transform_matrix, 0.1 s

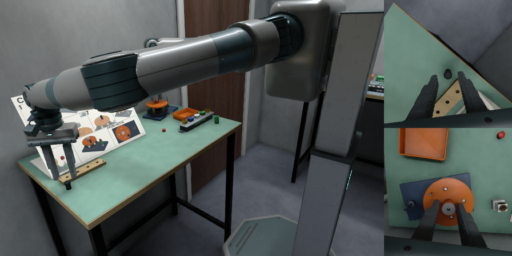R 720 46 100, 0 0 -100, 12 99 0, 35. L 533 657 55, 0 0 -100, 70 72 0, 41. Base. Camera -195 936 514, 56 -71 -43, -80 -60 -3
right matrix: -0.992 0.123 0.001 0.720 0.123 0.992 0.003 0.046 -0.001 0.003 -1.000 0.100; gripper: 0.035
left matrix: -0.716 0.698 0.004 0.533 0.698 0.716 0.000 0.657 -0.003 0.003 -1.000 0.055; gripper: 0.041
base: 0.000 0.000 0.000

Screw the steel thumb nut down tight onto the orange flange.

right matrix: -0.994 0.112 0.000 0.720 0.112 0.994 0.003 0.047 0.000 0.003 -1.000 0.100
left matrix: -0.716 0.698 0.004 0.533 0.698 0.716 0.000 0.657 -0.003 0.002 -1.000 0.055
